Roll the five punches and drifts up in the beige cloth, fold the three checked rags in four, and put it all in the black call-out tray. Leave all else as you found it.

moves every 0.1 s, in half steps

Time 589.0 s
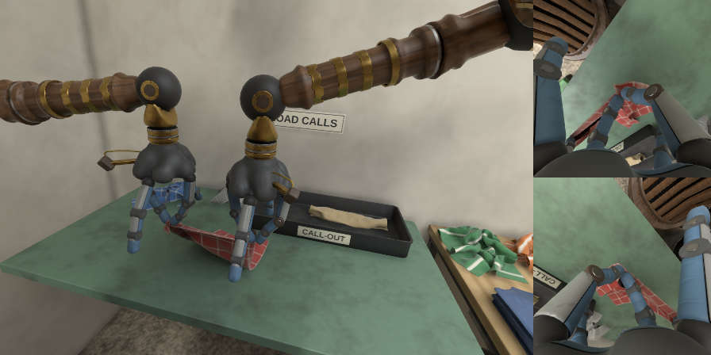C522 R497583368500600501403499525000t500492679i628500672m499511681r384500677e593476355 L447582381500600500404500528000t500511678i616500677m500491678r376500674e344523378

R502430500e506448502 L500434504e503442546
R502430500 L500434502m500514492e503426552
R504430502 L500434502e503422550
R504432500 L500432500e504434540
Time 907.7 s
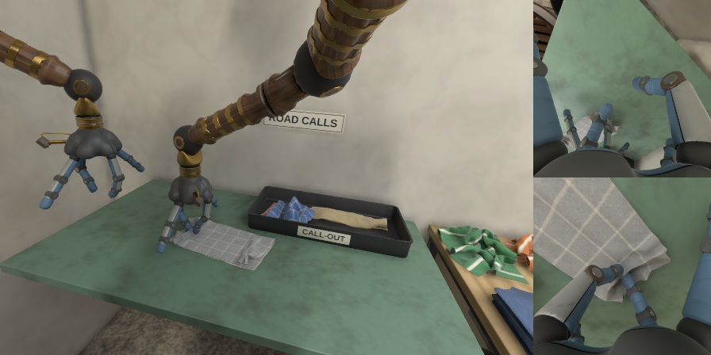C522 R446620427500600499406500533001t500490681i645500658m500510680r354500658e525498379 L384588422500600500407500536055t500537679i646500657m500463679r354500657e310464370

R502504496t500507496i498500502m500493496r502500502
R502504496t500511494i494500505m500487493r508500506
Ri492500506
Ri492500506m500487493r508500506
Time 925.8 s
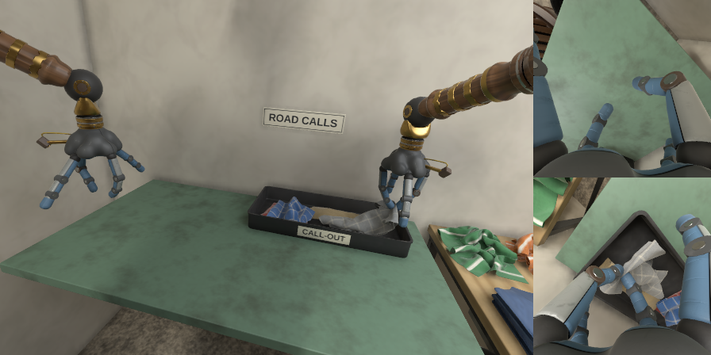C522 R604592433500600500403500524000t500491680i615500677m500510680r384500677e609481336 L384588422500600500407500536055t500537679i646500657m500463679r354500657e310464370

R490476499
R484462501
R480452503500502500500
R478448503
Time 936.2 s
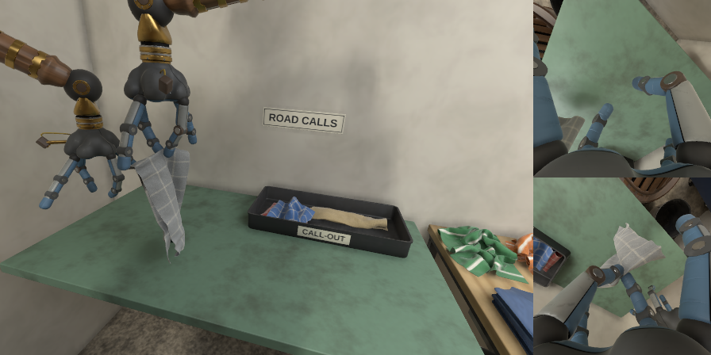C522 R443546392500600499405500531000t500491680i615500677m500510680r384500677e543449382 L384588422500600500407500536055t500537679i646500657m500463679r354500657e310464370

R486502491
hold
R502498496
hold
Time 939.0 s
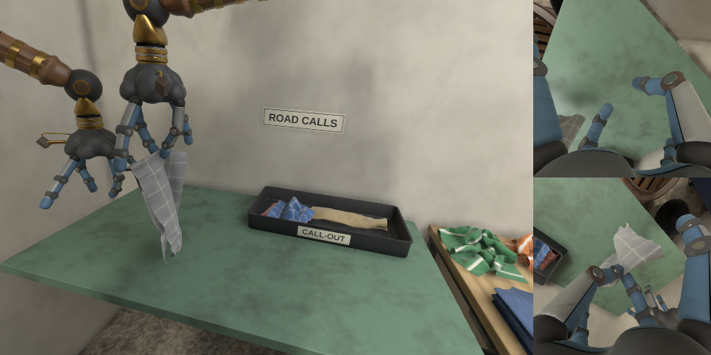C522 R440547392500600500404500529000t500491680i615500677m500510680r384500677e541450382 L384588422500600500407500536055t500537679i646500657m500463679r354500657e310464370

hold
hold
hold
hold
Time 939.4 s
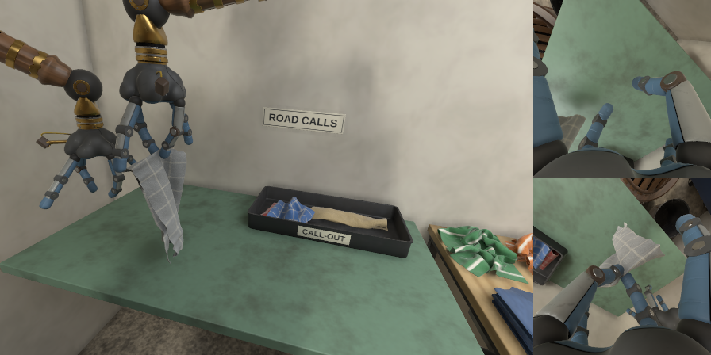C522 R440547392500600500404500529000t500491680i615500677m500510680r384500677e541450382 L384588422500600500407500536055t500537679i646500657m500463679r354500657e310464370

hold
hold
hold
hold
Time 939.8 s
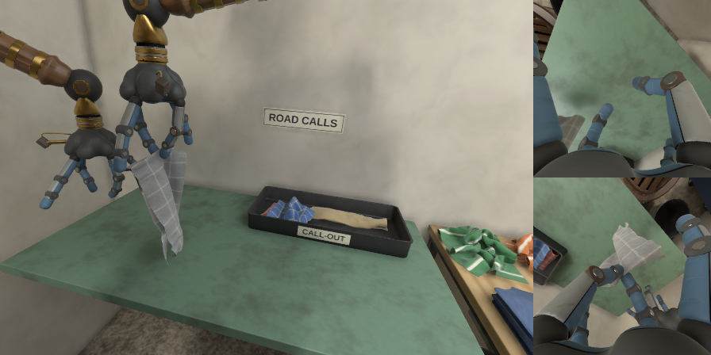C522 R440547392500600500404500529000t500491680i615500677m500510680r384500677e541450382 L384588422500600500407500536055t500537679i646500657m500463679r354500657e310464370

hold
hold
hold
hold
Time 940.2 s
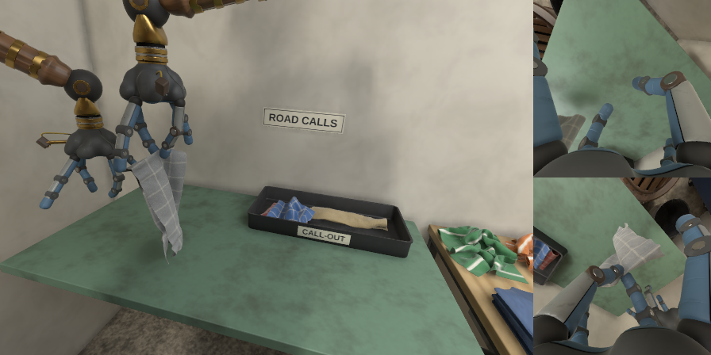C522 R440547392500600500404500529000t500491680i615500677m500510680r384500677e541450382 L384588422500600500407500536055t500537679i646500657m500463679r354500657e310464370

hold
hold
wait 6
R502500498500504500500
R502500498500510500500
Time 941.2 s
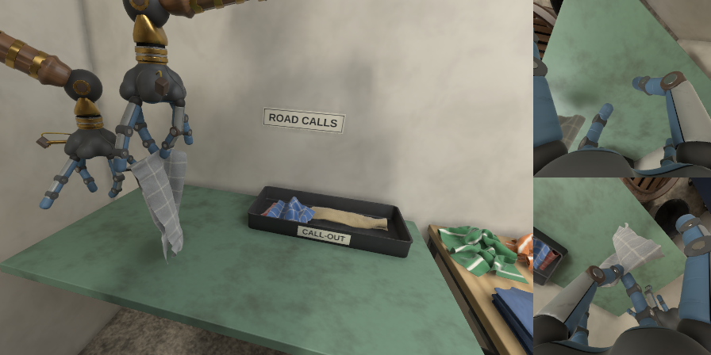C522 R441547392500600500405500530000t500491680i615500677m500510680r384500677e541450382 L384588422500600500407500536055t500537679i646500657m500463679r354500657e310464370

R502502500500518500500
R502504500500524500500e494500502
R502504500500526498500
R502504500500526500500
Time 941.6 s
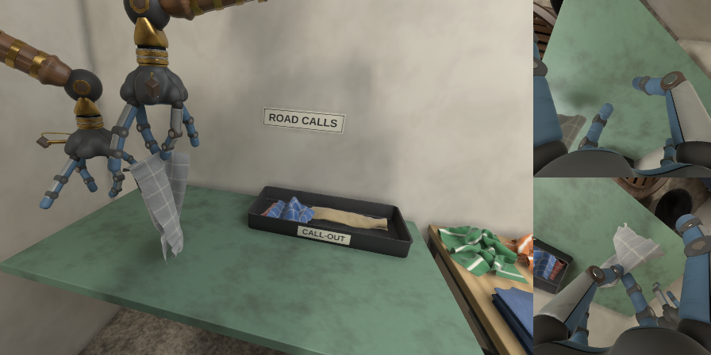C522 R441548392500600500411500545000t500491680i615500677m500510680r384500677e541449383 L384588422500600500407500536055t500537679i646500657m500463679r354500657e310464370

R502506500500526500500
R504506500500526500500
R502506500500526500500
R502506500500526500500e494504502
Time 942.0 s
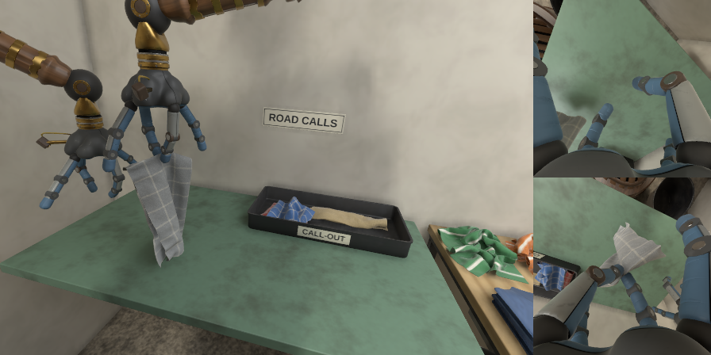C522 R441550393500600500420501560000t500491680i615500677m500510680r384500677e541451383 L384588422500600500407500536055t500537679i646500657m500463679r354500657e310464370

R502506500500526500500
R504506500502524500500
R504510502502522500500
R508516502500520500500
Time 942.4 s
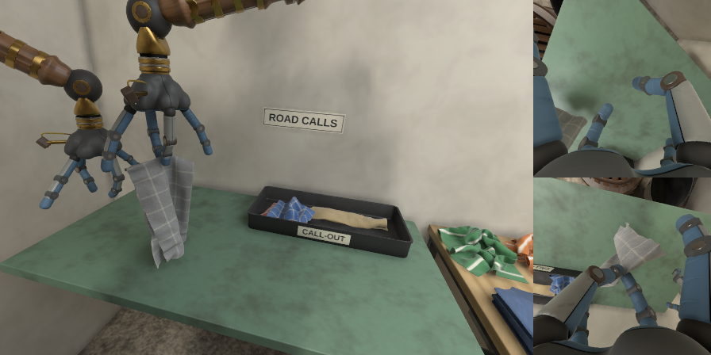C522 R441551394501600500433500575000t500491680i615500677m501510680r384500677e541452383 L384588422500600500407500536055t500537679i646500657m500463679r354500657e310464370

R516524501500514500500e504516500
R526532501500508500500e516512497
R532534500
R534534498
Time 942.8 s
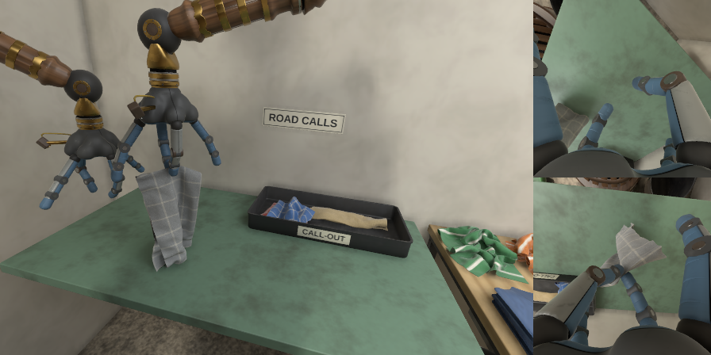C522 R446559395501600499441501581000t500491680i615500677m501510680r384500677e544455382 L384588422500600500407500536055t500537679i646500657m500463679r354500657e310464370

R534530498500492502500
R536532498500486500500
R536530500500484500500
R536530498502484500500e524514493
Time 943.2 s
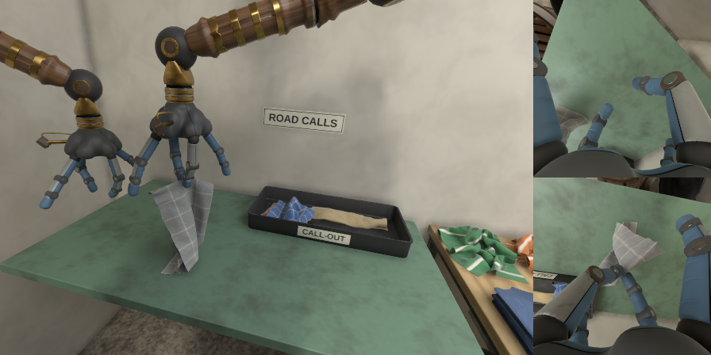C522 R453566395500600499434501575000t500491680i615500677m501510680r384500677e550459381 L384588422500600500407500536055t500537679i646500657m500463679r354500657e310464370

R538530496502484500500e522510493
R538528496500486500500e520510493
R538528494500486500500
R538528494500484500500
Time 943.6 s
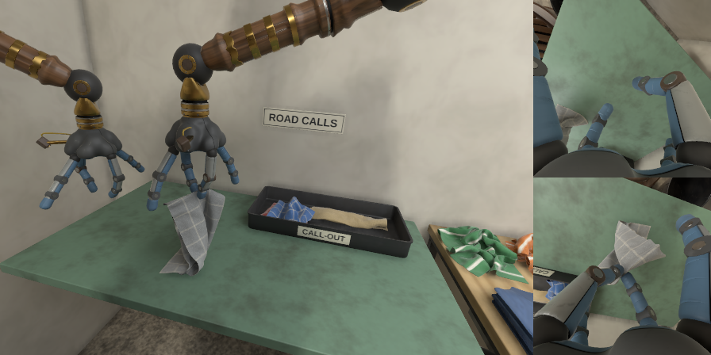C522 R462573395500600500426500567000t500491680i615500677m501510680r384500677e556461379 L384588422500600500407500536055t500537679i646500657m500463679r354500657e310464370

R539528492500484500500
R539528490500484500500
R539526490500482500500e521506491
R541524490500484500500
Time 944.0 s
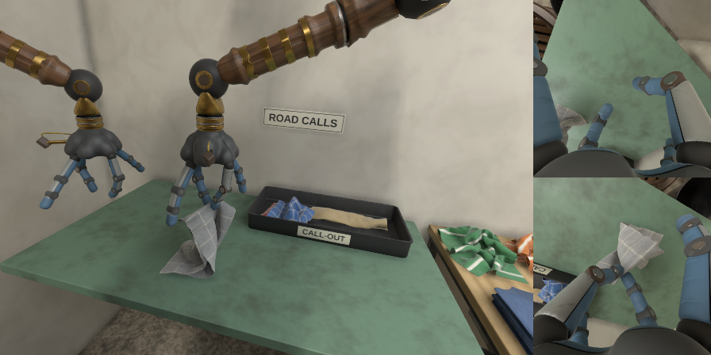C522 R469579394500600500419501558000t500491680i615500677m501510680r384500677e562463377 L384588422500600500407500536055t500537679i646500657m500463679r354500657e310464370

R540522492500484500500
R541524490500484500500
R541524488500482500500
R543522488500482500500
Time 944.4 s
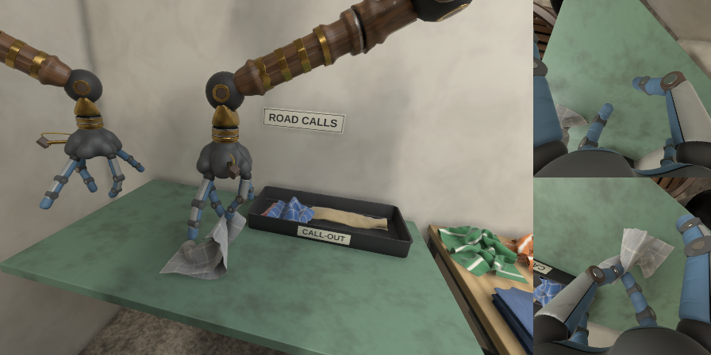C522 R477584392500600499412501547000t500491680i615500677m500510680r384500677e568465373 L384588422500600500407500536055t500537679i646500657m500463679r354500657e310464370

R541520488500484500500e521500489
R543520488500486500500e519500489
R543520486500488500500e525504485
R543518486500488500500e529502484
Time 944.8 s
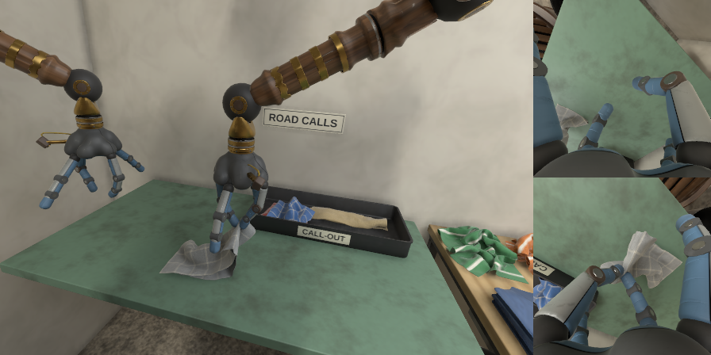C522 R488590390500600499406501535000t500491680i615500677m500510680r384500677e574465370 L384588422500600500407500536055t500537679i646500657m500463679r354500657e310464370

R545518485500488500500e527502483
R543514486502488500500e525502483
R535510490500490498500e519496489
R523506491500494500500e512496493
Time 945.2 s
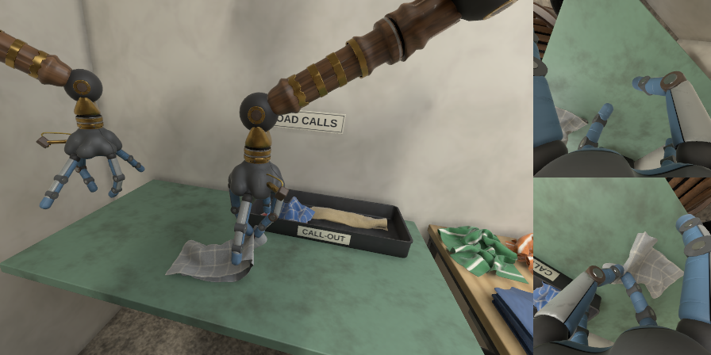C522 R496593387500600500404500527000t500491680i615500677m500510680r384500677e580465367 L384588422500600500407500536055t500537679i646500657m500463679r354500657e310464370

R512502495e504502496
hold
hold
hold
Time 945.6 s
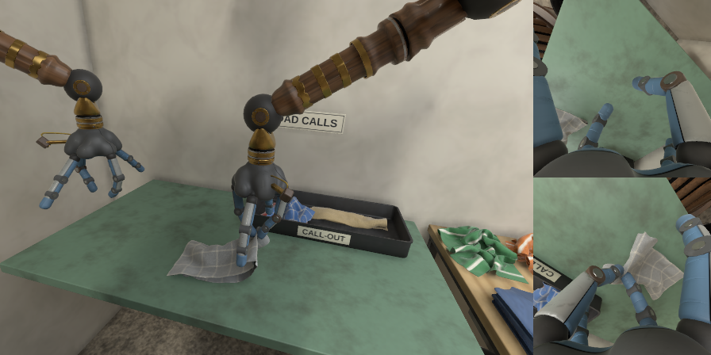C522 R498594387500600500403501526000t500491680i615500677m500510680r384500677e581464366 L384588422500600500407500536055t500537679i646500657m500463679r354500657e310464370

hold
hold
R496502500502498504500
R492506500504498508500
R486512501503500514500
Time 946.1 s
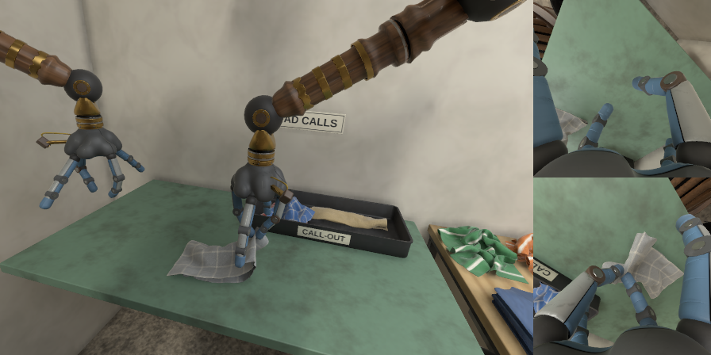C522 R497595387498600501403498525000t500491680i615500677m500510680r384500677e582466365 L384588422500600500407500536055t500537679i646500657m500463679r354500657e310464370

R480518503505500518500
R476520505505500520500
R476518505505500518500
R474518505507500518500
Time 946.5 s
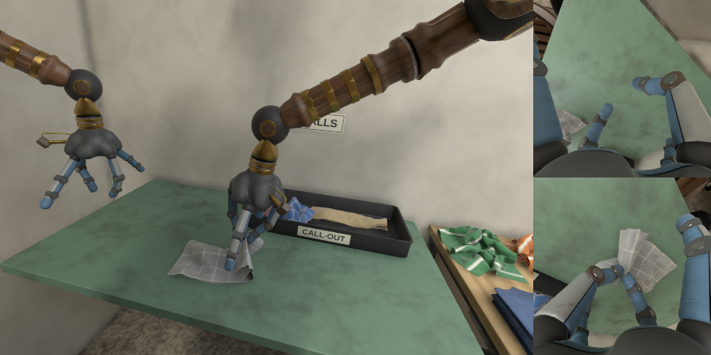C522 R491599389484599504404484524000t500491680i615500677m500511680r384500677e587473361 L384588422500600500407500536055t500537679i646500657m500463679r354500657e310464370

R474516505507500520500
R474516503505500520500e513534483
R472516502505500518500e507530488
R472516502505500516500e509536484
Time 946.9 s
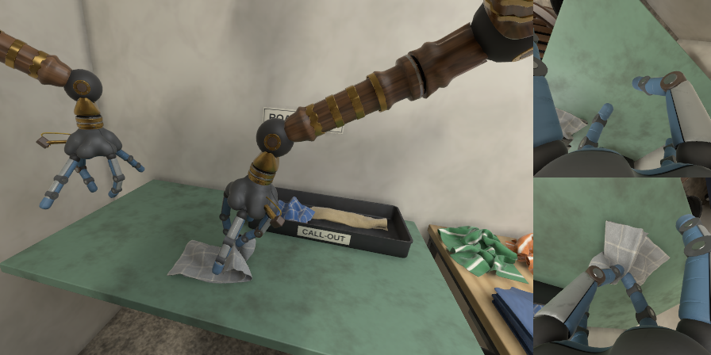C522 R484603390470595507408469523000t500491680i615500677m500511680r384500677e589481358 L384588422500600500407500536055t500537679i646500657m500463679r354500657e310464370

R472514502505500516500e509538482
R472514502505500516500e503538486
R472516500505498514500e496534492
R472516502503498510500
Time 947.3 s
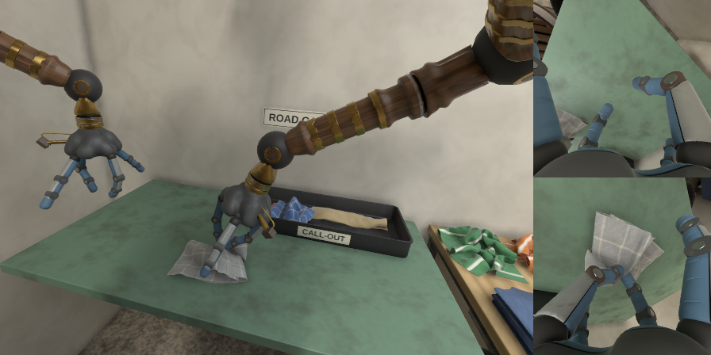C522 R477606391460591510412458522000t500491680i615500677m500511680r384500677e590489354 L384588422500600500407500536055t500537679i646500657m500463679r354500657e310464370

R470514502504498508500
R470514502504498508500
R472516502504498506500
R476516503
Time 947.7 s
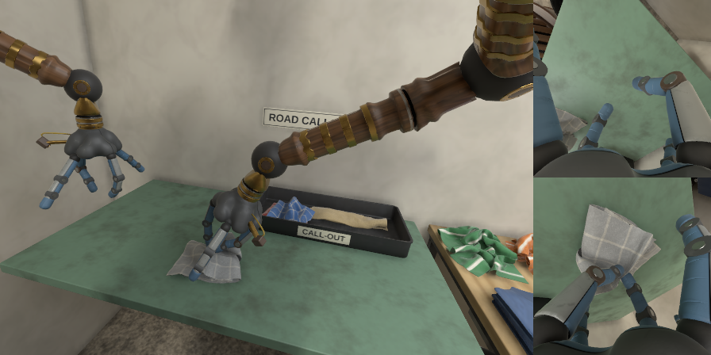C522 R471609392455589511414454520000t500491680i615500677m500511680r384500677e587495355 L384588422500600500407500536055t500537679i646500657m500463679r354500657e310464370

R478514499502498500500
R482514499501498490500
R486512501497498482500
R488510501495498480500
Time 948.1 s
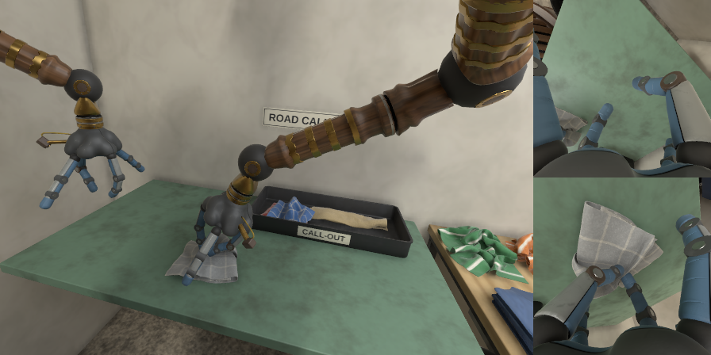C522 R466613393460591510410459518000t500491680i615500677m500511680r384500677e580497359 L384588422500600500407500536055t500537679i646500657m500463679r354500657e310464370

R490508499495498478500
R494504498497500482500
R498502498499500488500e469486524
hold
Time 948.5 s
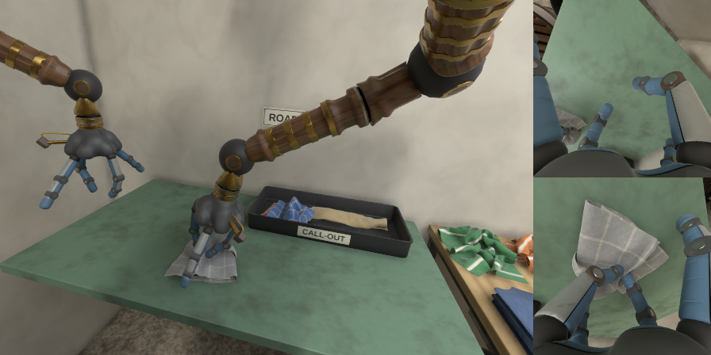C522 R465615393472596507406471519000t500491680i615500677m500511680r384500677e571494366 L384588422500600500407500536055t500537679i646500657m500463679r354500657e310464370

hold
R502498498
hold
hold
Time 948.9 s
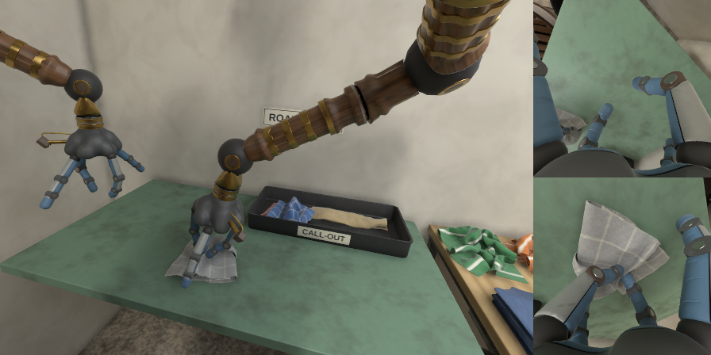C522 R465615393473596507406472519000t500491680i615500677m500511680r384500677e571494367 L384588422500600500407500536055t500537679i646500657m500463679r354500657e310464370

R500494498500500504500
R500490498502502508500
R498486500503504514500
R496484500503506518500
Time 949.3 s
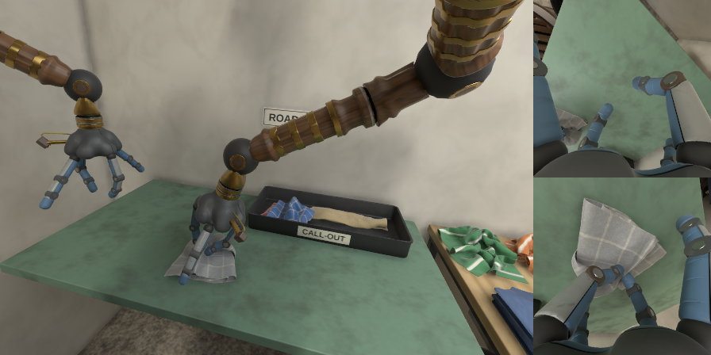C522 R464613394468594508408467520000t500491680i615500677m500511680r384500677e574495364 L384588422500600500407500536055t500537679i646500657m500463679r354500657e310464370

R494484500503506520500
R494488500503506520500
R490492499501506520500
R486496499501506518500
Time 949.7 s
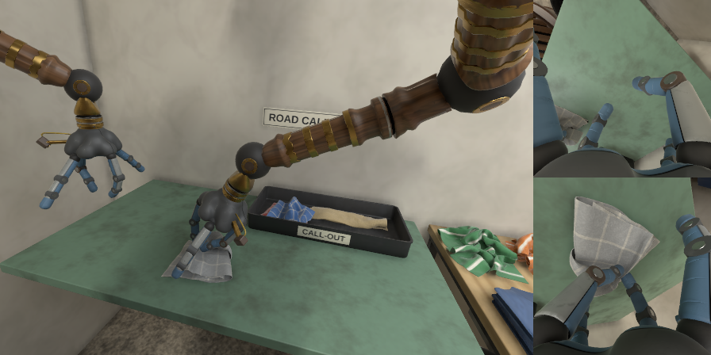C522 R461611394453588512416452524000t500491680i615500677m500511680r384500677e581500357 L384588422500600500407500536055t500537679i646500657m500463679r354500657e310464370

R484500503501506514500
R480502503499506510500
R482504501498506508500
R484504501498506504500
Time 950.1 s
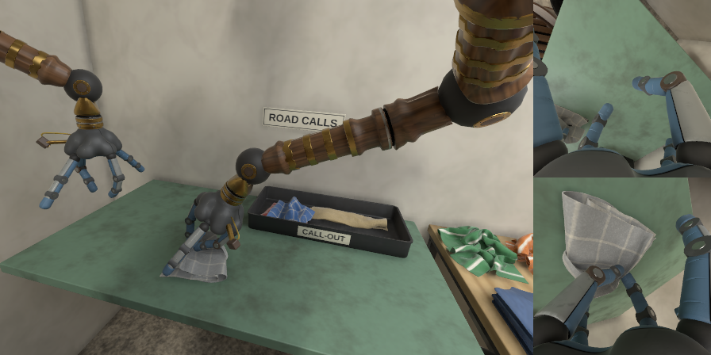C522 R457611395448584513420446528000t500492680i615500677m500511680r384500677e582505355 L384588422500600500407500536055t500537679i646500657m500463679r354500657e310464370

R492506500498504496500
R498510498497502486500
R502512498495500480500e460482538
R502512498495500478500e456478542
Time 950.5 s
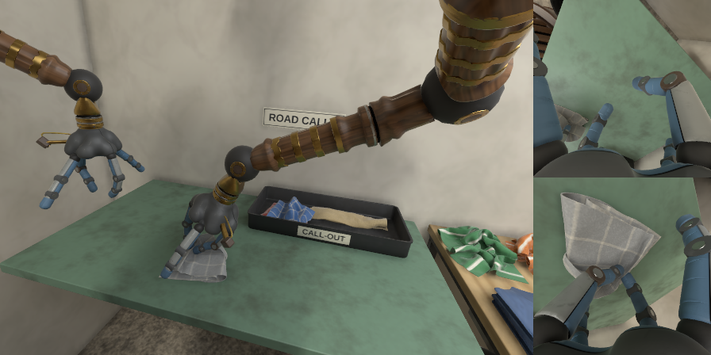C522 R457614396458590511415456531000t500491680i615500677m500511680r384500677e577505358 L384588422500600500407500536055t500537679i646500657m500463679r354500657e310464370

R502510496495500480500
R502508494495500480500
R504504496495498478500
R506504498495498478500
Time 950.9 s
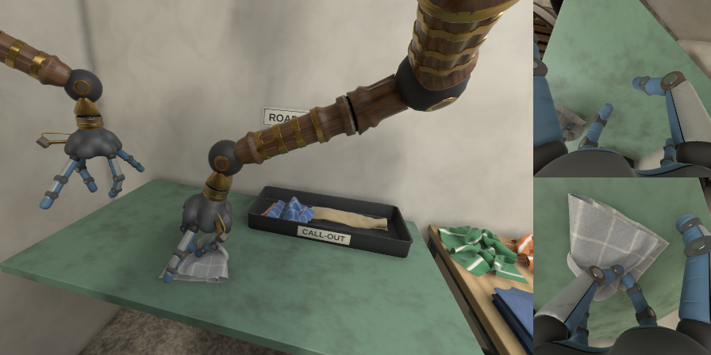C522 R458616395472596507409472531000t500491680i615500677m500511680r384500677e568501366 L384588422500600500407500536055t500537679i646500657m500463679r354500657e310464370

R506504498495498480500
R504502496495498480500
R504500496497500484500
R504500496499500490500
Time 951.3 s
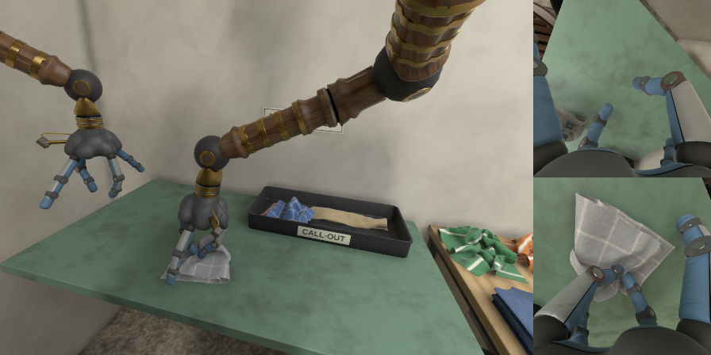C522 R459617395485599504406485532000t500491680i615500677m500511680r384500677e559498371 L384588422500600500407500536055t500537679i646500657m500463679r354500657e310464370

R504500496498500494500
hold
hold
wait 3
R500502498
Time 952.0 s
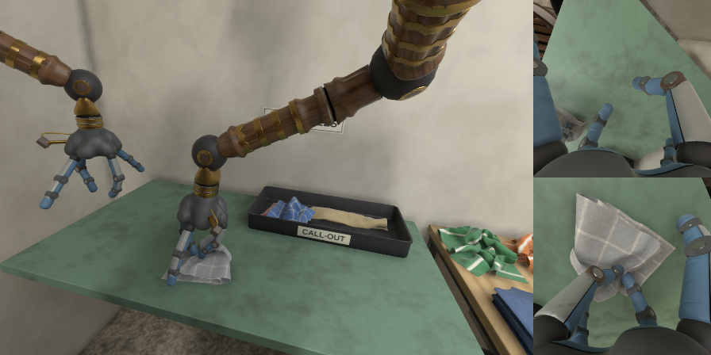C522 R459617395487599503406487532000t500491680i615500677m500511680r384500677e558497372 L384588422500600500407500536055t500537679i646500657m500463679r354500657e310464370

hold
hold
hold
R502498496500500498500
R502500496500500496500e483492509
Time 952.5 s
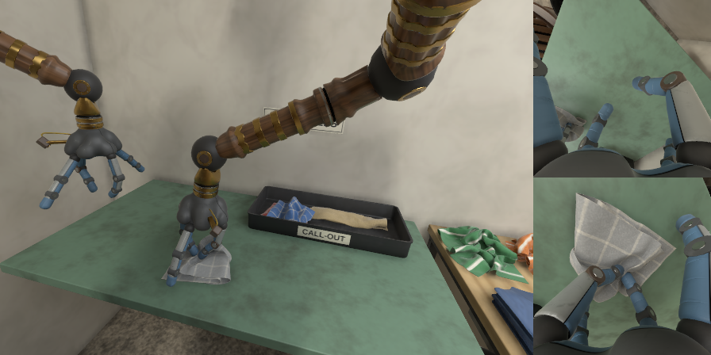C522 R459617395487599503406487532000t500491680i615500677m500511680r384500677e557497372 L384588422500600500407500536055t500537679i646500657m500463679r354500657e310464370

R500502498498500492500
R500502498497500490500
R500502498497498488500
R500502498499498488500
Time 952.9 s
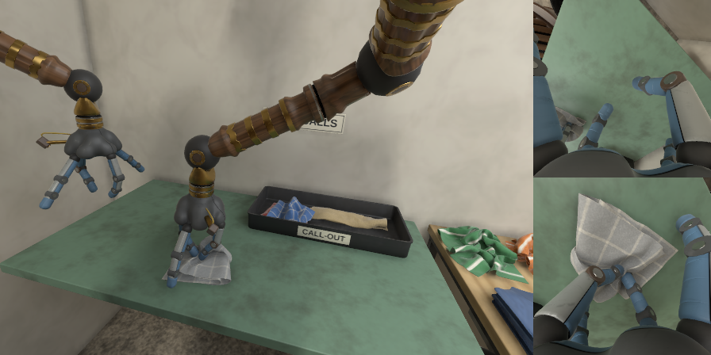C522 R459618395495600501405494531000t500491680i615500677m500511680r384500677e552496375 L384588422500600500407500536055t500537679i646500657m500463679r354500657e310464370

R500502498499500490500
hold
R502500498500500498500
R502500498500500498500
